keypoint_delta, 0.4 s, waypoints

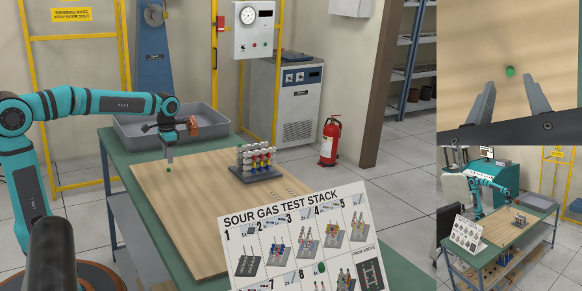R -197 683 1478, 0 100 0, -42 0 91, 40. Base. Camera 758, 0 39 92, 100 -1 0

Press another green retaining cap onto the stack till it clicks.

R498544502 B500500500
